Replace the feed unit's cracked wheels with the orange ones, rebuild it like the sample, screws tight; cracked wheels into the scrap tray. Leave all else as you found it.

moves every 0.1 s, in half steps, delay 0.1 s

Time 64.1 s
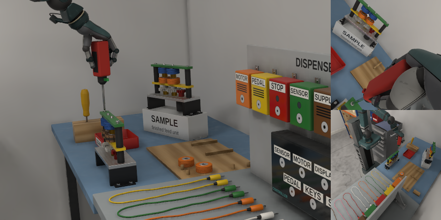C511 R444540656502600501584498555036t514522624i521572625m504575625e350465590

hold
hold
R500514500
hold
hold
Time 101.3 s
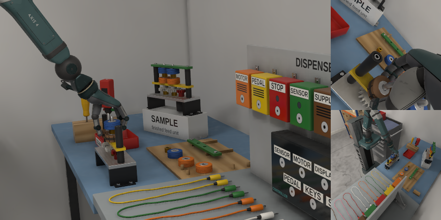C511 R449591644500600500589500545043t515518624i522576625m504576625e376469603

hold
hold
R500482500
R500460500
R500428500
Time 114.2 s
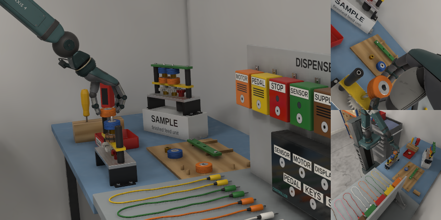C511 R449577644500600500589500545042t515518624i521576625m504575625e366467598

R500558500
R500554500
R500542500
R500528500t501512498i500491499m500497499
R498514499t500504500i500497500m500499500
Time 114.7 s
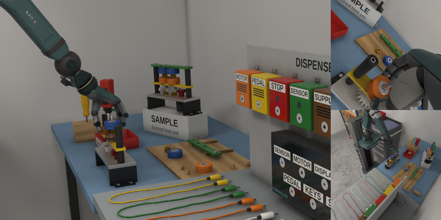C511 R449590644500600500589500545042t515518624i521576625m504575625e375469602

Rt500499500i500501500m500501500
Rt500497500i500503500m500503500
R500500500t500495500i500505500m500505500
Rt500496500
Ri500502500
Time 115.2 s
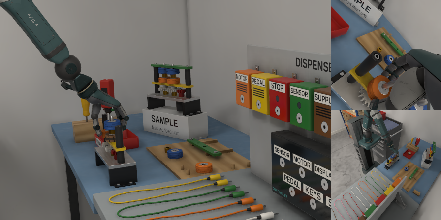C511 R449591644500600500589500545051t515514624i521580626m504579625e375469603

hold
hold
hold
R500484500
R500464500t501506500i500495500m501495500
R500436500
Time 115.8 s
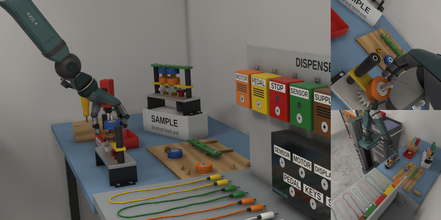C511 R449587644500600500589500545052t515513624i521580626m504580625e373468601

R502418501i500495500m500495500
R508414506t500504500i500494500m500495500
R517426514500498500500t500504500
R541458533t500501500i500498500m500499500
R564490548500498500500t500506499i500496499m500498499
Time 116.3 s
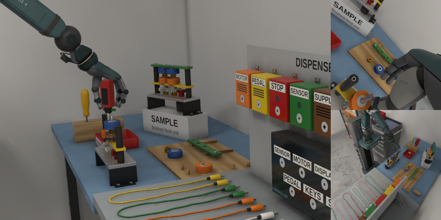C511 R453568647500600500589500546037t515520624i521572626m504573625e364466597

R576516559500496500500t500502500i500498500m500499500
R578532560t500507499i500495499m500497500
R571550556501496498500t500499500i500502500m500500501
R564564551
R559574548501498498500m500501500
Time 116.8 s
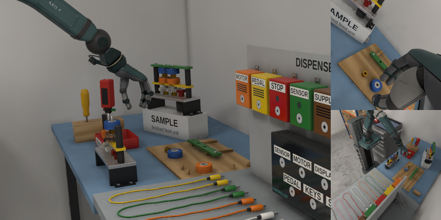C511 R474580663499600500587501549033t515523624i521571625m504572626e386475610

R557578544
R557578544501498498500
R555578544
R553578543501498498500
R547574537
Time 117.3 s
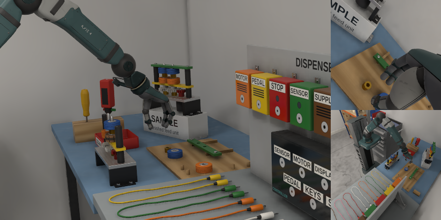C511 R489601674499600500587501550035t515522624i521572625m504572625e405491621

R530560523
R515542510
R503522502
hold
hold
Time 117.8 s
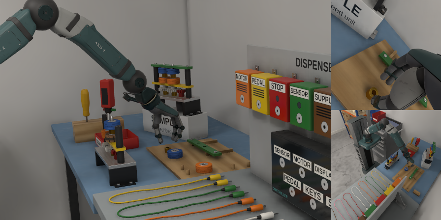C511 R492608677500600500587500550035t515522624i521572625m504572625e411499625

hold
R497514501
R494528501
R497532501t500504500i500498500m500499500
R498530499t500502500i500497500m500498500
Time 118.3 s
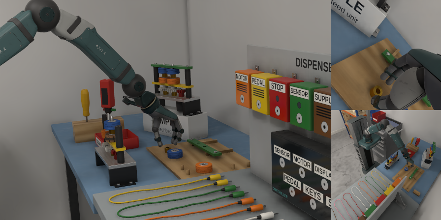C511 R492614677500600500587500550032t515524624i521571625m504571625e412501626

R500518500t500504500i500498500
R500506500t500499500i500501500m499500500
Rt500504500i500498500m500498500
Rt500503500i500496500m500495500
hold
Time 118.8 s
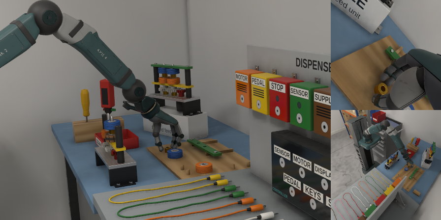C511 R492615677500600500587500550026t516527624i521568625m504568625e413503626

Rt500503500i500496500m500495500
Ri500496500m500495500
Rt499502500i500496500m500495500
Rt499503500i500496500m500495500
Rt500498500i500496500m500500499
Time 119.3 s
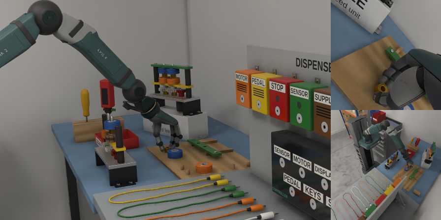C511 R492615677500600500587500550017t515530624i521562625m504561626e413503626

Ri500496500m500500499
Rt500501500i500500499m500498500
Rt500508499i500499499m500497500
Rt501510498i500498499m500496499
Rt500507499m500497499
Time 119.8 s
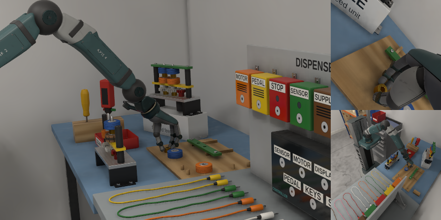C511 R492615677500600500587500550015t516531624i521561625m504560625e413503626

Rt500507498i500496499
Rt500508498i499495499m501496499
hold
Rt500509498i499494499m500495498
Rm500495498
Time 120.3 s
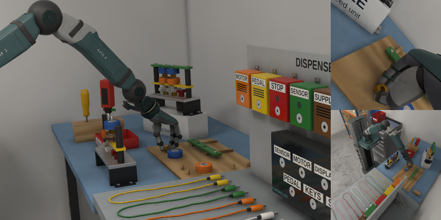C511 R492615677500600500587500550015t516531624i521560625m504560626e413502626

R500498500
R500482500
R497462498
R485436487
R470416477
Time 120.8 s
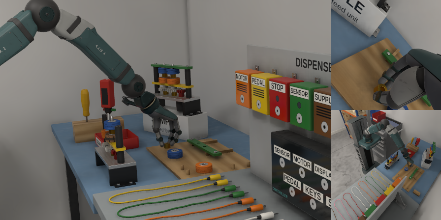C511 R490608676500600500587500550015t516530624i521560626m504560626e409497624

R456408465t500510497i500495498
R446410458t500512497i500494498
R441414455499502502500t500513496i500493497m500495497
R442414453
R442414453499502502500
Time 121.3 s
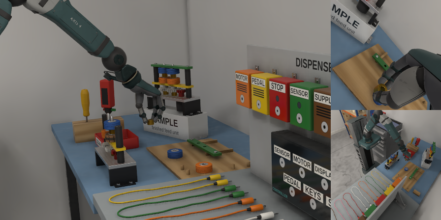C511 R475581664501600500587499549014t516531624i521560625m503560625e391478613

R439416454499502502500
R431434448499502502500
R424456441499504502500
R420478436
R423494438499504502500
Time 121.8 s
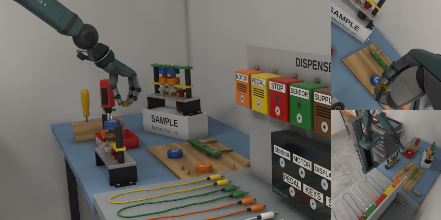C511 R455569649501600500588499547014t516531624i521560625m503560625e368467600

R443506456
R466514475499502502500
R486512488t499510497i500495498m501495498
Rt499508498i500496499m501496499
hold
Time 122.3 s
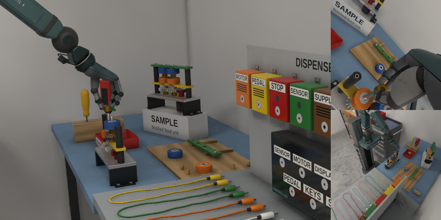C511 R448571644500600500589500546014t515531624i521560625m504560625e361466596

hold
R503510499m500495498
R503518499
R502526501t500510497
R500532500i499495498
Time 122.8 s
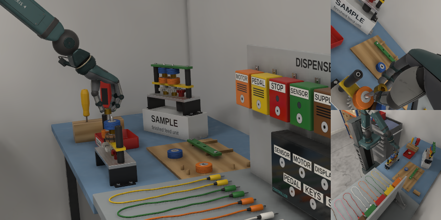C511 R449574644500600500589500546015t515531624i522560625m504560625e364466597

R500542500m501494498
R500548500
R500544500
R500530500t500508498i500496499m500496498
R500514500t500503500i500499500m500499500
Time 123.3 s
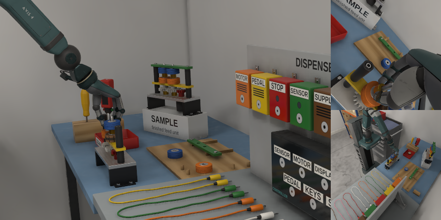C511 R449585644500600500589500546015t515531624i521560625m504560626e371468601

Rt500499500i500501500m500501500
Rt500497500i500503500m500503500
Rt500495500i500505500m500505500
Rt500495499i500507500m500508499
Rt500498500m500505500
